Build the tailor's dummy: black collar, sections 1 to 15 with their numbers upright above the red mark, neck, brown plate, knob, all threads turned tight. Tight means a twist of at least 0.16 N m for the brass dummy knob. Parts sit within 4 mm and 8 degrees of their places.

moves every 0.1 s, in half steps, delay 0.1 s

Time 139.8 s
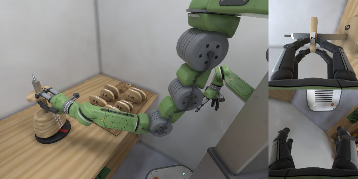C534 R628632406500600500402500481126t518426647i518574647m482574647r482426647e664584339 L402604361407502537502600500011t518513645i518486645m482486645r482513646e537608344

L503572501
L503546501
L503524501
L502508499
hold
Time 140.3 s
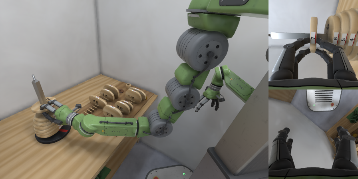C534 R628632406500600500402500481126t518426647i518574647m482574647r482426647e664584339 L402616361407502537502600500011t518513645i518486645m482486645r482513646e537609344

hold
Lt500481491i500529485m500529485r500472485
Lt500494497i500511496m500511496r500490496
Lt500501500i500499500m500499500r500501500
Lt500501500
Lt500501500i500498500m500498500r500501500
Lt500501500i500498500m500499500r500501500
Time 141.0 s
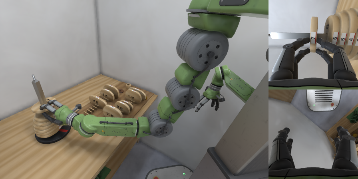C534 R628632406500600500402500481126t518426647i518574647m482574647r482426647e664584339 L402615361407502537502600500016t518516646i518484646m482483646r482516646e537609344

Lt500502500i500498500m500498500r500502500
hold
Lm500499500
L503498501
Lt500499499
